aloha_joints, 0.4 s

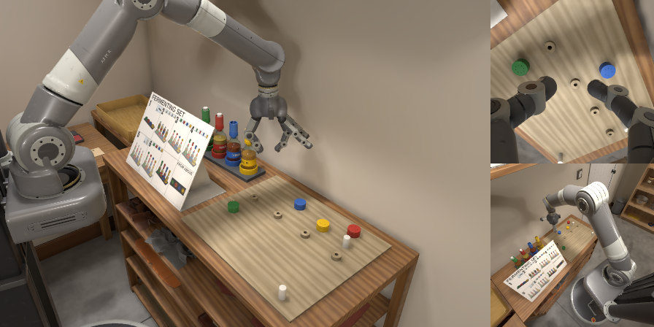R joints -13 37 -8 87 -12 62 7, 680 71 214, 5 -1 -100, 93 -35 5, 35, tips 0 -30 175, 30 125 157, 0 28 178, -30 122 160. Torso joints 810. Base. Camera 140 -897 796, 37 78 -50, 91 -42 1
[-0.221, 0.651, -0.141, 1.523, -0.208, 1.087, 0.128, 0.23, 0.000, -0.030, 0.175, 0.030, 0.125, 0.157, 0.000, 0.028, 0.178, -0.030, 0.122, 0.160, 0.810, 0.000, 0.000, 0.000]

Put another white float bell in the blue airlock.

[-0.069, 0.738, -0.140, 1.438, -0.199, 1.088, -0.033, 0.23, 0.000, -0.030, 0.175, 0.030, 0.124, 0.157, 0.000, 0.028, 0.178, -0.030, 0.126, 0.156, 0.810, 0.000, 0.000, 0.000]
